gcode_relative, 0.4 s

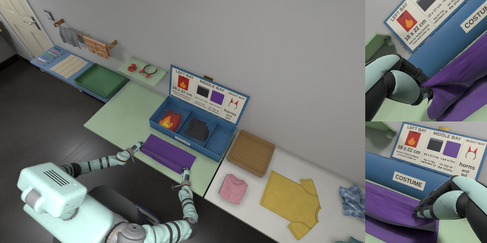R 514 -178 54, 41 58 -70, 86 0 51, 0, tips 12 38 105, 19 40 105, 3 37 105. L 515 161 53, 51 -9 -86, -86 0 -51, 0, tips 8 -41 102, 18 -41 104, 2 -45 105. Base. Camera 87 -422 1385, 48 28 -83, 51 -86 1

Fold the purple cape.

T1 G91 G1 X-6.7 Y0.7 Z-17.0 A0.1 B-1.2 C0.1 S0.0
T2 G91 G1 X-7.6 Y-0.3 Z-17.3 A-0.2 B-1.3 C0.0 S0.0
